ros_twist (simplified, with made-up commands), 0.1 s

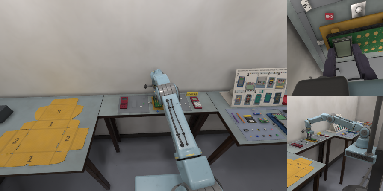R 765 36 844, 0 -5 -100, -100 1 0, 31. Camera 23 181 1535, 73 -4 -68, -5 -100 0

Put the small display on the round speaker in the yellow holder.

twist: {linear: {x: -0.001, y: 0.001, z: -0.006}, angular: {x: 0.00, y: 0.00, z: 0.00}}
gripper: {position: 0.027}
